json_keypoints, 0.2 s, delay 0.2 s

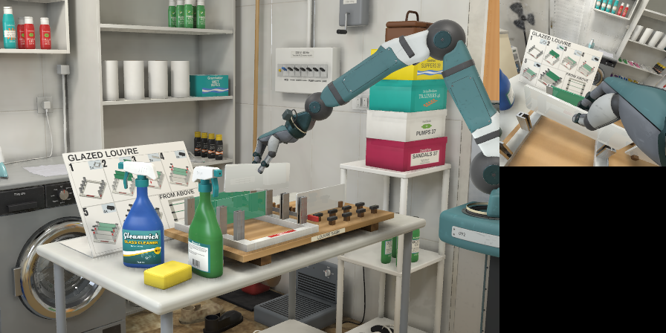R 324 -546 228, 44 -9 -89, -12 -99 4, 1, tips 15 37 124, 21 53 126, 4 54 125. Base. Camera 1537 642 520, -69 -70 -17, -71 70 1
{"arm": {"points": [271.7, -534.9, 334.9, 325.7, -535.6, 227.3, 323.2, -556.1, 228.2], "thumb": [15.4, 37.5, 124.1], "index": [21.3, 52.6, 125.8], "middle": [3.7, 53.9, 124.8]}, "base": [0.0, 0.0, 0.000]}

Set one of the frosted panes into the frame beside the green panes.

{"arm": {"points": [270.2, -534.6, 335.9, 324.6, -535.6, 228.5, 322.1, -555.4, 229.3], "thumb": [17.8, 47.8, 121.0], "index": [20.9, 45.2, 123.2], "middle": [4.0, 50.4, 123.1]}, "base": [7.7, 0.0, 0.000]}
